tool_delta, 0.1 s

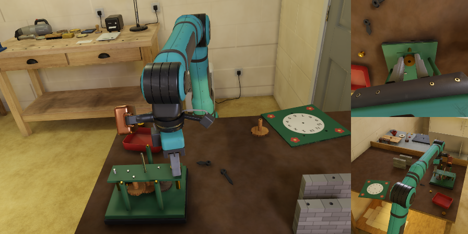R -46 450 522, 0 100 0, 11 0 -99, 25. Base. Camera 1453, -5 51 86, 99 10 0

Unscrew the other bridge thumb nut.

R500500500500500427490 B500500500
